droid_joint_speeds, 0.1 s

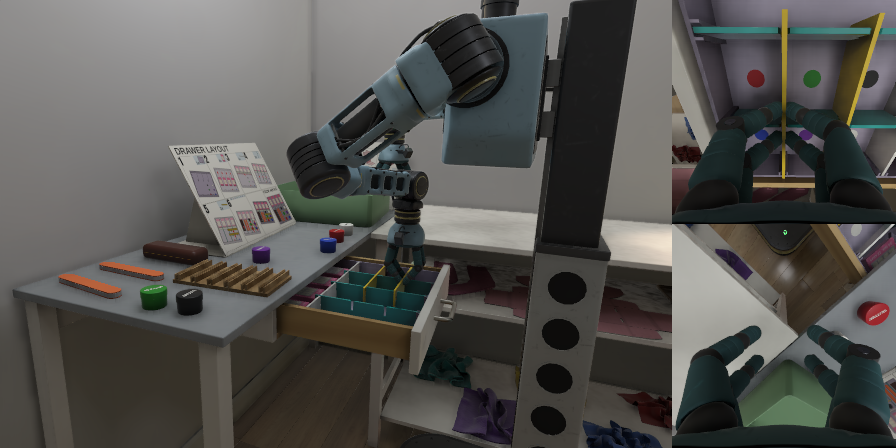R joints 61 87 -70 133 83 -84 -3, 341 -314 220, 0 0 -100, 66 75 0, 46, tips 19 -31 131, 19 32 131, -19 31 131, -19 -31 131. L joints 56 5 -108 107 52 -83 -66, 216 -57 49, -1 0 -100, 100 7 0, 0, tips 19 7 130, 19 -7 131, -19 -7 131, -19 7 130. Torso joints 699. Base. Camera -50 875 384, 42 -88 -21, -90 -44 2

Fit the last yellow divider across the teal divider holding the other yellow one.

[0.00, 0.00, 0.00, 0.00, 0.00, 0.00, 0.00, 0.59, 0.000, 0.000, 0.000, 0.000, 0.000, 0.000, 0.000, 0.000, 0.000, 0.000, 0.000, 0.000, -0.04, -0.01, -0.04, -0.08, -0.04, 0.06, -0.02, 1.00, 0.000, 0.010, 0.010, 0.000, 0.000, 0.000, 0.000, 0.000, 0.000, 0.000, 0.000, -0.010, 0.000, 0.000, 0.000, 0.00]
